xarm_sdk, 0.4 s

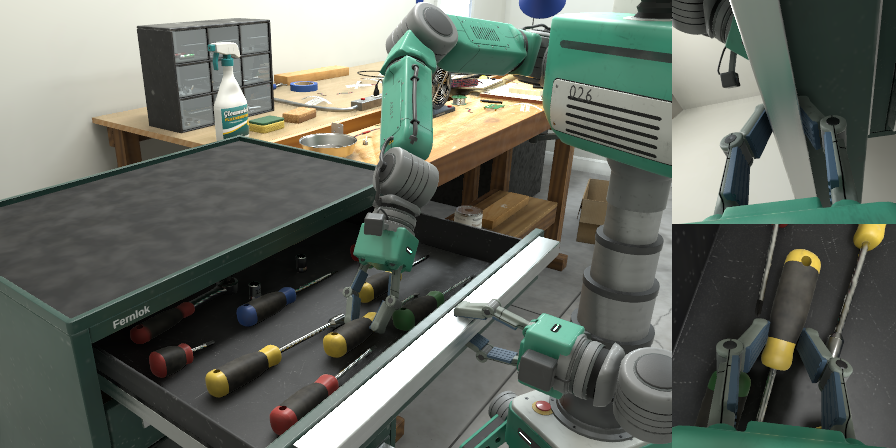R 651 128 23, 50 42 -76, 53 -84 -11, 29. L 573 243 67, 47 -88 3, 1 -2 -100, 19. Base. Camera 974 762 465, -37 -84 -39, -91 41 -1
right.set_servo_cartesian([651.3, 128.2, 22.9, -171.8, -40.0, 27.2])
right.set_gripper_position(209)
left.set_servo_cartesian([573.1, 242.8, 66.8, -88.4, -0.1, -152.3])
left.set_gripper_position(139)
base.move(0.0, 0.0, 0.0)

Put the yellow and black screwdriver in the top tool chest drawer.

right.set_servo_cartesian([650.1, 128.4, 19.5, -171.8, -40.1, 27.2])
right.set_gripper_position(0)
left.set_servo_cartesian([574.2, 244.5, 67.8, -90.0, 0.0, -152.2])
left.set_gripper_position(0)
